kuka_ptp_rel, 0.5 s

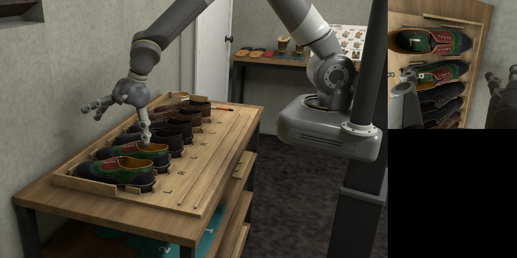R joints -27 32 6 102 -30 33 29, 620 307 178, 34 7 -94, 92 19 34, 152, tips 0 -93 176, 30 124 157, 0 90 178, -30 125 157. Torso joints 852. Base. Camera -135 1151 641, 46 -80 -39, -86 -50 2

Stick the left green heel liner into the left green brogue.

PTP_REL {A1 5.35, A2 0.69, A3 0.05, A4 3.69, A5 1.59, A6 -5.96, A7 -2.80}
